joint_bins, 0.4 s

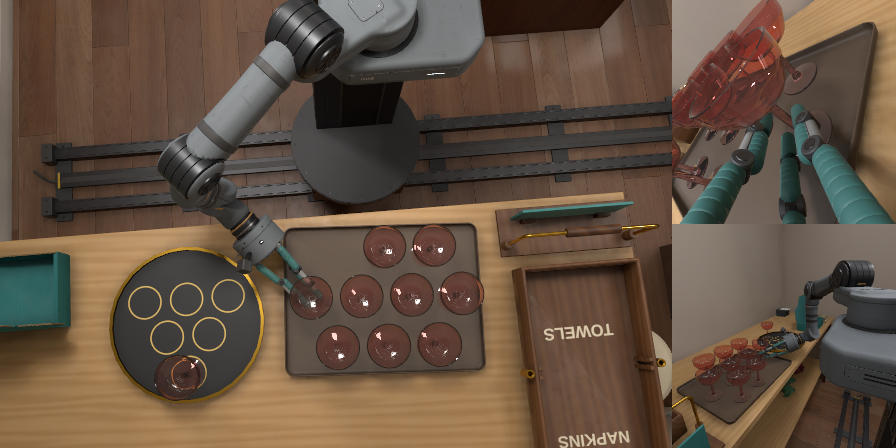R joints 60 -11 97 92 69 85 -33, 541 -168 893, 73 61 -32, 64 -77 0, 26. Torso joints 912. Base. Camera 617 -128 2253, -17 2 -99, 8 100 1

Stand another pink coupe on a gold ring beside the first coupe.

126 128 129 127 130 128 128 51 128 128 128 128
